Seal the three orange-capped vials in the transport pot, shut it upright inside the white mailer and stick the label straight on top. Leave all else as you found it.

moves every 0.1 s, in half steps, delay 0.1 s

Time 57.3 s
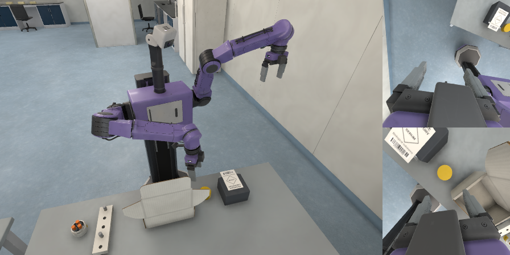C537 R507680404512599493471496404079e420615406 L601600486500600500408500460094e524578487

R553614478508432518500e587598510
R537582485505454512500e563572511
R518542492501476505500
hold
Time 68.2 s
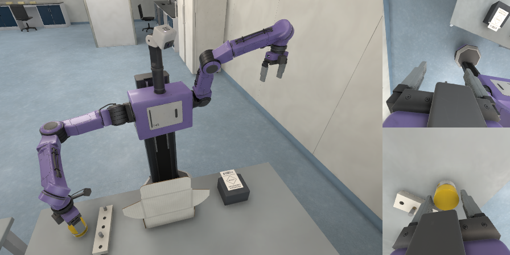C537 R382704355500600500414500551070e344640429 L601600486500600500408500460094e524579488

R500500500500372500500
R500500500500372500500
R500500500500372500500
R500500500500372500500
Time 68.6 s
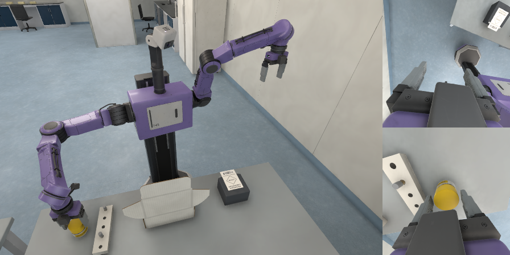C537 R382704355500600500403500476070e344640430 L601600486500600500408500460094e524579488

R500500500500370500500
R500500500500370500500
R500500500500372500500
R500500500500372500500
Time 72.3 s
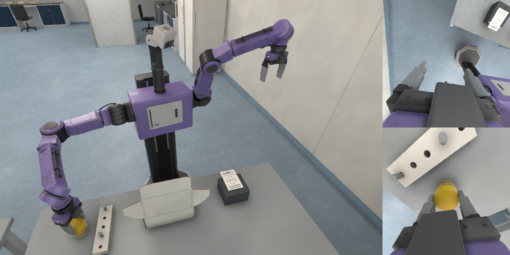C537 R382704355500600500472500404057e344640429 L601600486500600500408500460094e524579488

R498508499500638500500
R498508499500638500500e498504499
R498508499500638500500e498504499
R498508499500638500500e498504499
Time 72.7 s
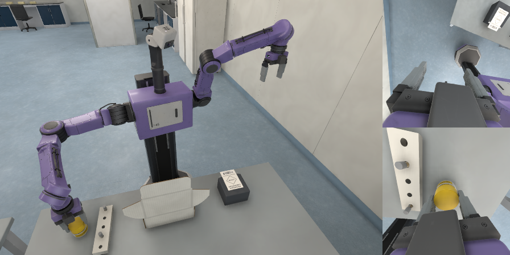C537 R382704355500600500410500456057e344640429 L601600486500600500408500460094e524579488

R498508499500638500500e500502500
R498508499500638500500
R498508499500638500500
R498508499500638500500
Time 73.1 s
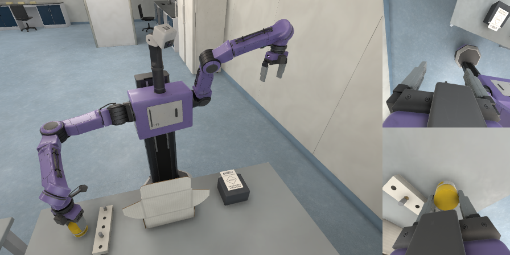C537 R382704355500600500407500536057e344640429 L601600486500600500408500460094e524579487

R498508499500638500500
R498506499500638500500
R498506499500638500500
R498506499500630500500
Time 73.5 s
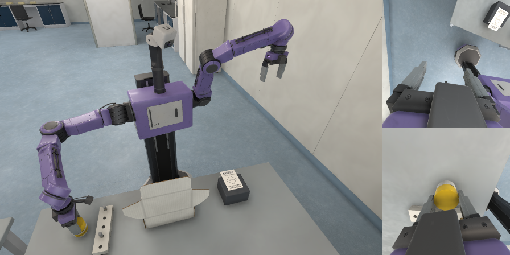C537 R383704355500600500463500593057e344640429 L601600486500600500408500460094e524579487

R498506499500592500500
R498506499500548500500
hold
hold
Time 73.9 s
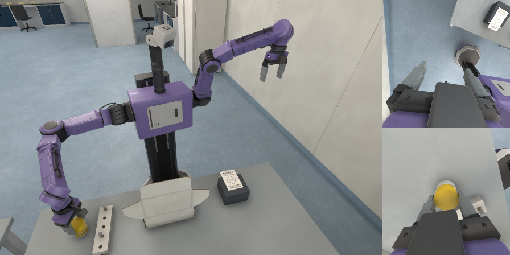C537 R382704355500600500513500599057e345640429 L601600486500600500408500460094e524579487

hold
R500468500500498500500 L494536466490486513500
R502430501500492500500 L489570436479472525500
R513404505500470500500 L487600411473462535500e514506488
R526406511500442500500 L490604411470460536497e516508484
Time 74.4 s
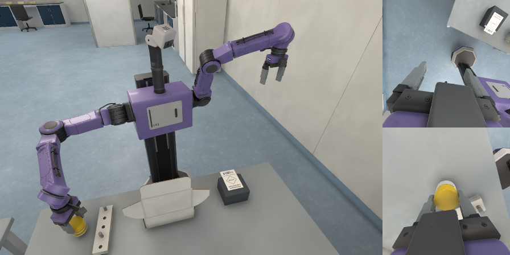C537 R382700355500600500512500599057e344639430 L600605481494600495411493454094e524579487

R539426516500414500500 L490604411469460537500e518512481
R545446517500394500500e507496492 L491602409469458537500e521512484
R546460520500384500500 L489600408469458537500e522514483
R550468522502378501500 L490598406470458536497e523516481
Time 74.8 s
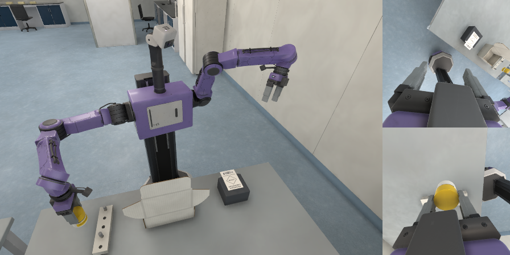C537 R388686357500600500468500595057e345637429 L598623465476594474429465439091e527581484

R550468522502378501500 L491598409470460536500e524520479
R552468522500378500500 L491598409469458537500e527522479
R551468520500378500500 L487596409471458541500
R551468520500378500500 L479592406474456545500
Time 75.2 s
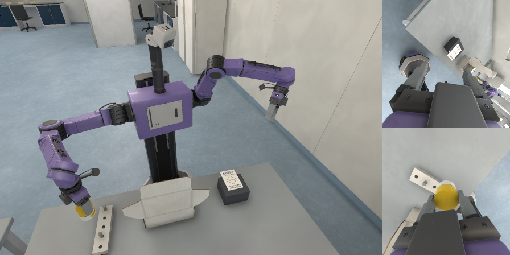C537 R397680361500600500413500548057e346636427 L596641449466580451456440433088e532584481

R550468522500378500500 L466584408478456552500
R550468522500378500500 L455576411482456559497e525518489
R550468522500378500500 L442564417488458567500e523514493
R551468520502378501500 L432552423493460570500e518510497
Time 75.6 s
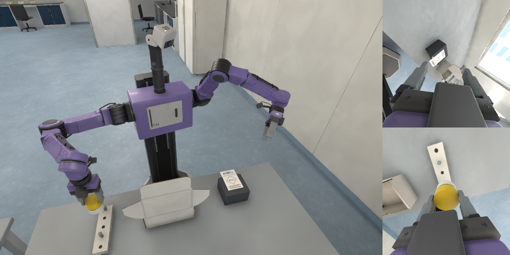C537 R405675365500600499403500476057e348634425 L591656433460561431495424435085e537587479

R551470520502378501500 L422538431499466573500e518502506
R551468520500376500500 L415526439502470575500e514498511
R550468522501376498500 L410514447504474576500e514494515
R550468522501378498500 L406504451507478578500e513492517
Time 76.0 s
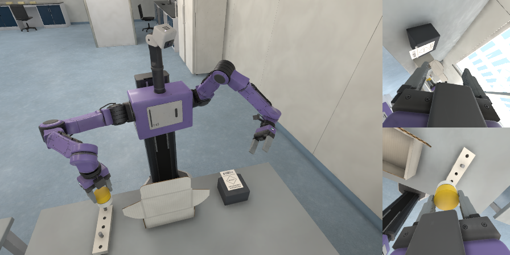C537 R414669368500600500445500417057e352632421 L578664420454540421542431441085e540588479

R550468522500378500500 L403494457509482580500e513490522
R551470520500378500500 L400490462511484581500e515490523
R551468520500378500500 L399484466511486581500e514490524
R550468522500378500500 L400480469513488580500e516492524
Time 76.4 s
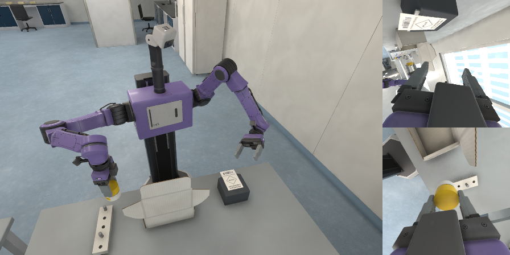C537 R423664372500600500516500401057e356630418 L561664412450521416575463446085e542587482

R550468522500378500500 L399480471514490578500e517496522
R550468522500376500500 L399480471516492579500e518498520
R551468520500378500500 L400484473522492578500e519500516
R549470519501384498500 L404488474524492577500e518502513
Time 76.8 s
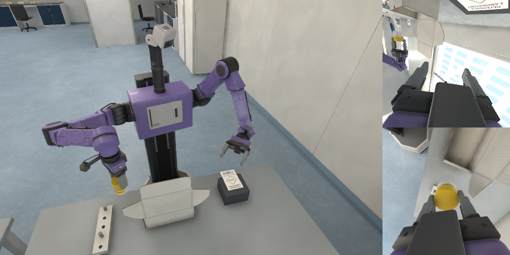C537 R431659375500600500573500431057e362629414 L546662407450506414586502450085e545586486

R533480515501420498500 L406490475530494576500e516502509
R517490507500458500500 L408494476533496575500e514506504
L408494476535498574500
L407496477537498571500e534516506
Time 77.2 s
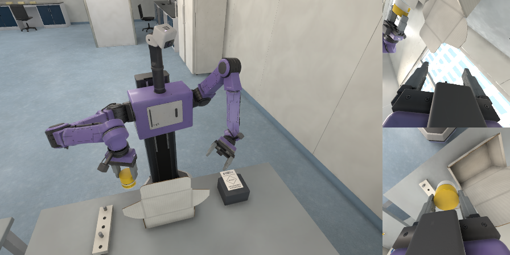C537 R438654378500600500599500487057e367629410 L529660402453497412577548458085e548586487

L410500479540500570500e535520504
L412500481543502569500e527520497
L413504482544504568500e513518489
L413504482547506567500e509518484
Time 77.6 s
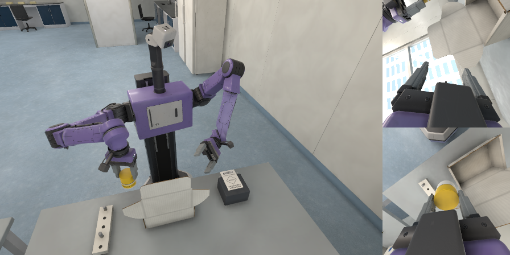C537 R438654378499600500599500489057e367629410 L511659398456498410542588477085e553589488

L415506483548508565500e509520480
L417506484548508565500e510522478
L419506485549510563500e512528475
L418508486549512563500e513534473
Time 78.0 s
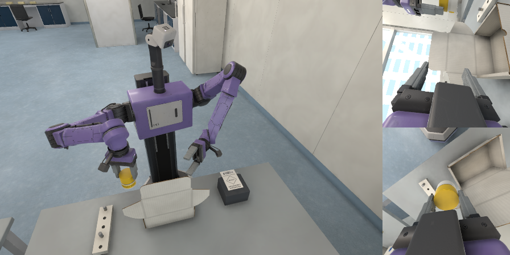C537 R438654378500600500599500489057e367628410 L495660394452504412503600503085e555592484

L419508487550514562500e517538471
L418508489550514562500e518546466
L421506488551516563500e519554465
L421508488551516563500
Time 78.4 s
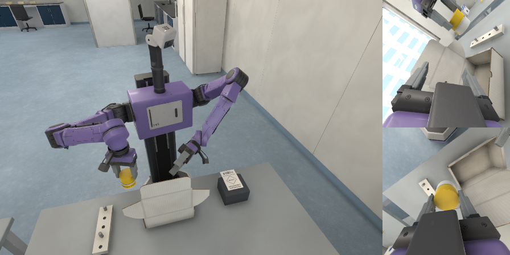C537 R438654378500600500599500489057e367628410 L481661392443510418467588533085e557599479

L421506488551516563500
L421506488550516562500
L421504488549516563500
L421506488549514563500e504598454
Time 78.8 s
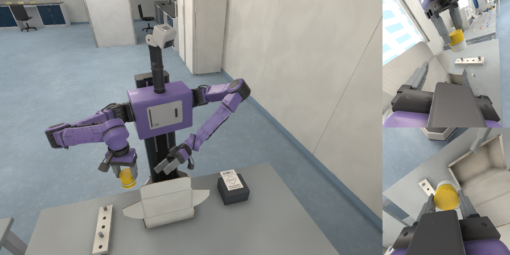C537 R438654378500600500599500489057e367629410 L466662390432510428443556561085e560611472

L421504488550514562500e500614456
L425504489547514558500e498628464
L450504491532510540500e500612477
L477504496516506521500e501562491
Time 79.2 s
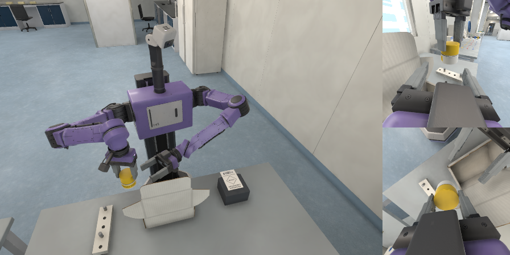C537 R438654378500600500599500489057e367629410 L452662388423503436436511576085e561630464

Le503520499
hold
hold
hold
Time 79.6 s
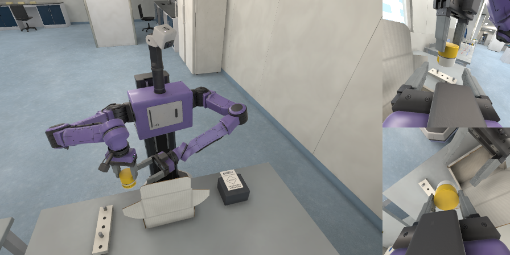C537 R438654378500600500599500489057e367629410 L450663387422500438438500578085e561637463

hold
L476500481
L452500463
L434500450
L435502448e441524463
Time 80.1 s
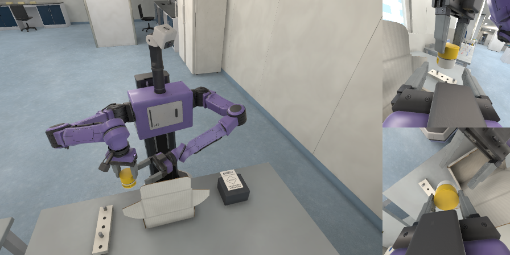C537 R439654379499600500599501489057e367629410 L446663385422500438438500578085e558638461

L446500457e448528470
L459498467e458522477
L477498480
hold
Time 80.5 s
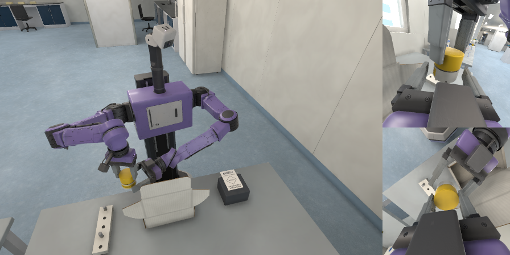C537 R438654378500600500599500489057e367628410 L436663377421500438438500579085e548642455

hold
hold
L502500501500500500465
hold
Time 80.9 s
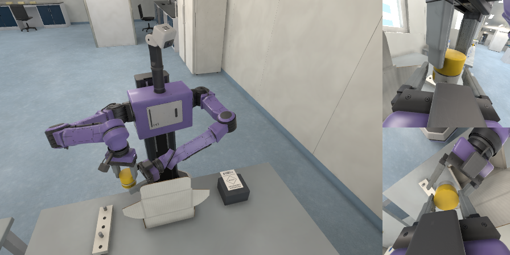C537 R438654378500600500599500489057e367629410 L435663375422500438438500578085e546643454

hold
hold
hold
hold
R500498500500542500500 L499500502500500500490
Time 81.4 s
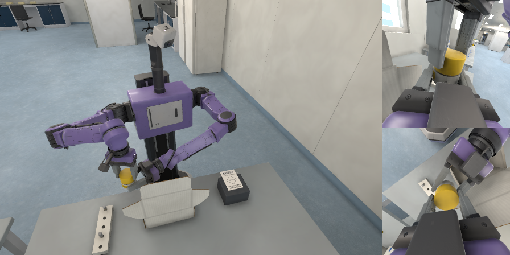C537 R438654378500600500599500489057e367629410 L435663375422500438438500578058e546643454

R500498500500584500500e493486508
R500498500500616500500
R499498502500622500500
R502498501500622500500e494476510
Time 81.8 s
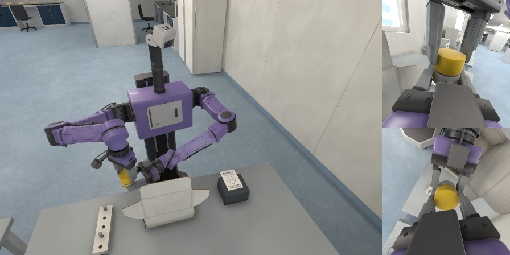C537 R438654378500600500583500444057e366626411 L435663375422500438438500578058e546643454

R502498501498622499500
R502498501500622500500
R500498500500622500500
R500498500500622500500e498476511
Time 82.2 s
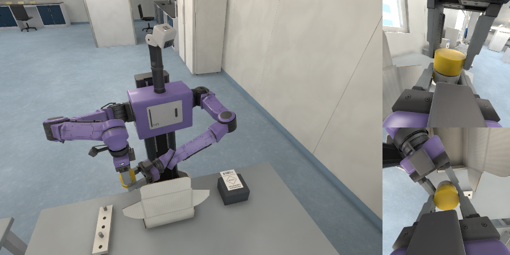C537 R438654378500600500523500403057e365622413 L435663376422500438438500578058e546643454

R500498500500624500500
R500498500500624500500
R500498500500624500500e500476512
R502496501500622500500
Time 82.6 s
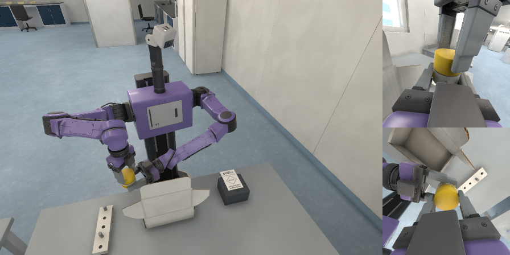C537 R438655378500600500451500413057e365617415 L435663376422500438438500578058e546643454

R502498501500622500500
R502496501498622499500e501472514
R500498500498618499500
R500496500500596500500
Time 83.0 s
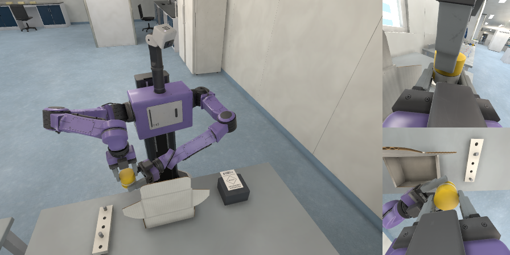C537 R438655379499600500405499469057e365612418 L435663376422500438438500578058e546643454

R500498500501572498500
R500496500501554498500
R500498500500548500500e500492504
R500496500500546500500
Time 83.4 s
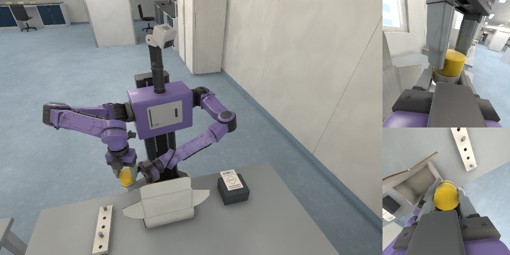C537 R438655378500600500401500514057e366608420 L435663376422501438438500578058e546642454

R500498500500546500500
R500498500500546500500
R502496501500546500500
R502496501500546500500 L502500501
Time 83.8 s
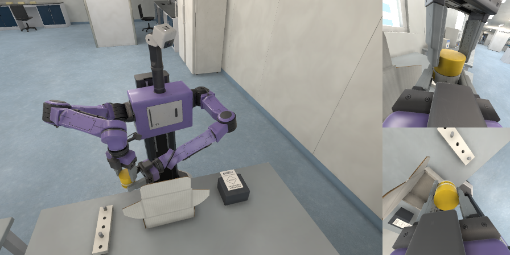C537 R438655378499600500409499541057e366607420 L435663376422500438438500578058e546642454

R502496501500546500500e501492505
R500496500498546499500
R500498500501546498500
R500498500501546498500
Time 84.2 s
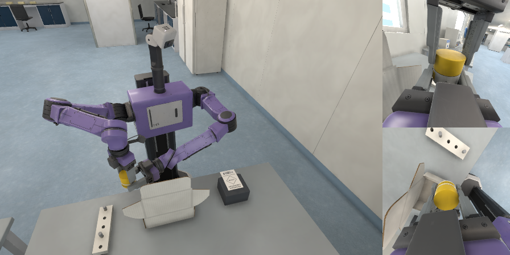C537 R438655379500600500424500565057e367605422 L435663376422500438438500578058e546642454

R500496500500546500500
R502496501500546500500
R500496500500546500500
R500498500500546500500e503490506
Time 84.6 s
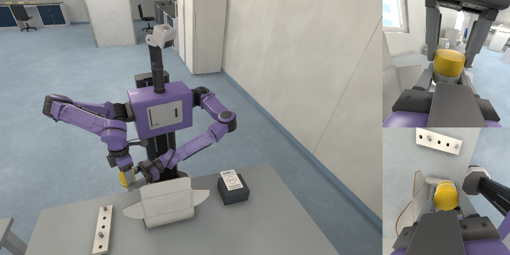C537 R438655379500600500445500583057e368602423 L435663376422500438438500578058e546642454

R500496500500542500500
R500498500500530500500
hold
hold
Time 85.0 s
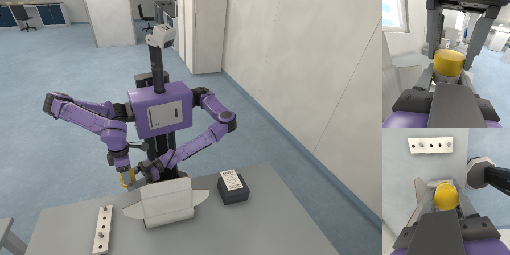C537 R438655378500600500465500594057e368600424 L435663376422500438438500578058e546642454

hold
R500498500500500500513
hold
hold
